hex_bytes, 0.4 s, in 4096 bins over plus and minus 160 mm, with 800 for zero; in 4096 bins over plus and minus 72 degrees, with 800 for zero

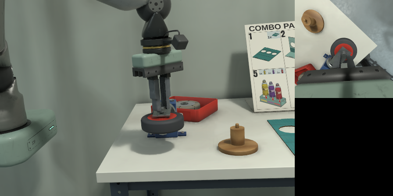R 16 190 778, 0 100 0, -79 0 -61, 16. Camera 304, -2 22 98, 100 8 0

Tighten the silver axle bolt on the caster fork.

8018047FF7FF8008BEFFF
